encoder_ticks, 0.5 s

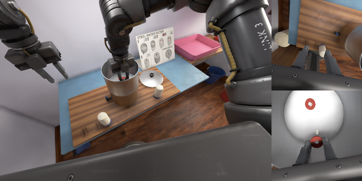R joints 123 1 -111 100 -65 29 -7, 475 -15 253, 0 0 -100, 28 -96 0, 29. L joints 142 33 -118 120 -71 38 10, 431 242 348, 0 0 -100, 30 -95 0, 41. Torso joints 721. Base. Camera 123 -14 607, 58 -11 -81, -19 -98 0
3446,2060,784,3181,1313,2377,1965,29,3662,2429,707,3418,1236,2479,2164,41,721,0,0,2048

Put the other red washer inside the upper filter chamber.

3380,2055,760,3196,1333,2302,1979,23,3662,2429,708,3419,1236,2479,2165,41,721,0,0,2048
